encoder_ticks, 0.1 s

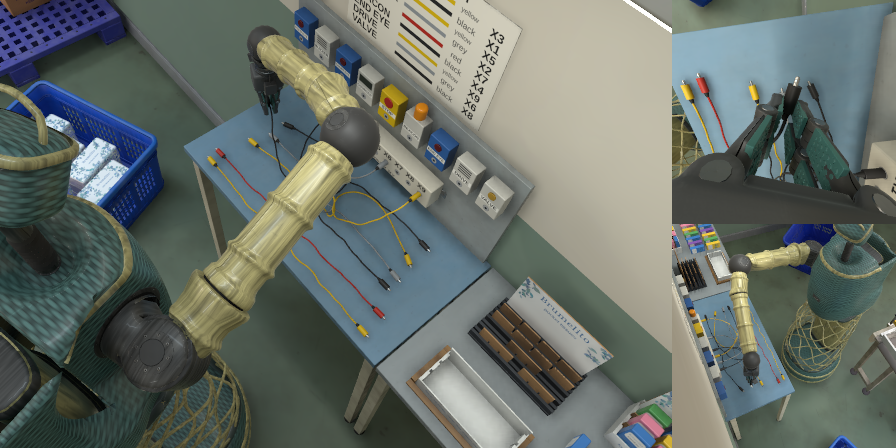R joints 109 8 61 83 -67 -67 14, 792 138 999, 2 1 -100, 79 -62 1, 13. Torso joints 689. Base. Camera -39 -597 2272, 43 24 -87, 58 -81 6
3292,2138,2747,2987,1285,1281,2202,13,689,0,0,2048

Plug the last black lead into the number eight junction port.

3330,2185,2705,3043,1298,1305,2431,0,689,0,0,2048
